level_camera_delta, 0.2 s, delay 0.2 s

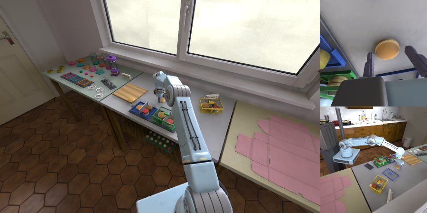R -2 637 775, 0 100 0, 45 0 89, 65. Base. Head -18 42. Camera 1461, 0 67 74, 100 0 0

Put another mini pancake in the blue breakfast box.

R501510502500500500500 B500500500
